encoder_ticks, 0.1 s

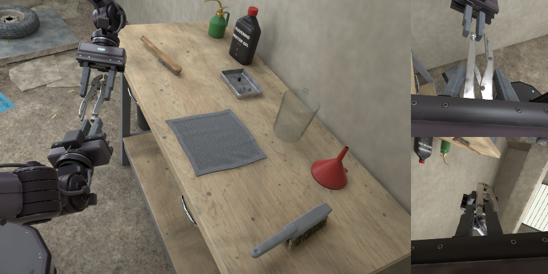R joints 52 10 -84 57 -37 50 4, 430 183 1063, -34 93 -11, -86 -36 -37, 17. L joints 14 94 -58 111 -11 37 -139, 378 277 1067, 28 -80 -53, -95 -32 -1, 46. Torso joints 930. Camera 770 -289 1600, -13 72 -68, 93 33 17
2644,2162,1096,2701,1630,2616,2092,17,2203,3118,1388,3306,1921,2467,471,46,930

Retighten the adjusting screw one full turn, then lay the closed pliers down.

2656,2200,1094,2713,1615,2643,2085,17,2198,3129,1375,3302,1956,2467,490,40,931
